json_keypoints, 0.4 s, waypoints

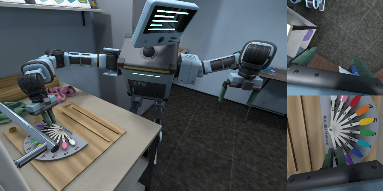R 549 -392 58, 5 20 -98, 97 -23 0, 12. L 391 436 231, 0 0 -100, 0 100 0, 110. Base. Camera 1006 107 548, -86 -12 -50, -17 98 7
{"right": {"points": [543.0, -417.0, 175.5, 532.9, -388.7, 58.2, 564.5, -396.1, 58.2]}, "left": {"points": [391.2, 436.0, 350.8, 391.2, 500.9, 230.7, 391.3, 370.9, 230.8]}, "base": [0.0, 0.0, 0.000]}

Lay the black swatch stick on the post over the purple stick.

{"right": {"points": [543.9, -418.3, 195.6, 533.3, -390.7, 78.1, 565.3, -397.7, 78.1]}, "left": {"points": [391.5, 435.9, 350.7, 391.4, 500.9, 230.7, 391.5, 370.9, 230.8]}, "base": [0.1, 0.0, 0.000]}
